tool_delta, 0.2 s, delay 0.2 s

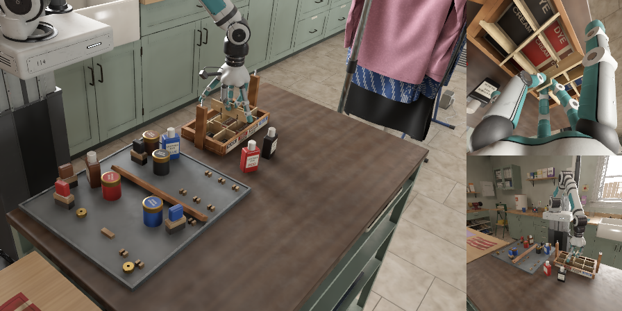R 54 709 1308, 0 100 0, 56 0 83, 2, tips 0 -8 146, 93 -30 144, 6 7 147, -6 7 147, -95 -31 143. Base. Camera 1683, 5 57 82, 100 -9 0

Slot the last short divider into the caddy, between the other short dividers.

R501499516499499500498t500507496i500500500m493493495r506493495l495499496 B500500500
